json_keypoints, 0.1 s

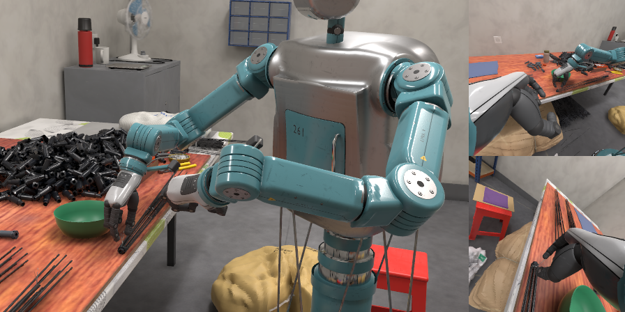R 558 -172 51, -1 0 -100, 90 44 0, 12, tips 15 28 125, 15 66 125, 6 44 73. L 531 102 193, -52 -48 -71, -65 76 -3, 24, tips 16 -20 107, 16 -75 108, 6 -43 74. Camera 1037 902 553, -57 -78 -26, -81 58 4
{"right": {"points": [559.2, -172.1, 170.7, 543.9, -179.0, 50.8, 573.0, -164.8, 50.6], "thumb": [14.9, 27.6, 124.5], "index": [15.5, 66.1, 125.4], "middle": [5.8, 43.8, 72.8]}, "left": {"points": [593.5, 159.0, 278.4, 517.0, 118.8, 192.2, 545.9, 85.1, 193.7], "thumb": [16.4, -19.5, 106.7], "index": [16.4, -74.6, 107.6], "middle": [6.3, -43.4, 73.9]}}

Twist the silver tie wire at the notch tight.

{"right": {"points": [558.8, -171.9, 170.6, 542.8, -173.1, 50.5, 575.3, -170.9, 50.6], "thumb": [15.2, 27.8, 124.5], "index": [15.3, 65.1, 125.0], "middle": [6.0, 43.9, 74.2]}, "left": {"points": [593.6, 159.2, 278.3, 516.9, 119.2, 192.1, 546.2, 85.1, 193.6], "thumb": [16.3, -19.5, 106.7], "index": [16.1, -74.1, 107.5], "middle": [6.3, -43.4, 74.0]}}
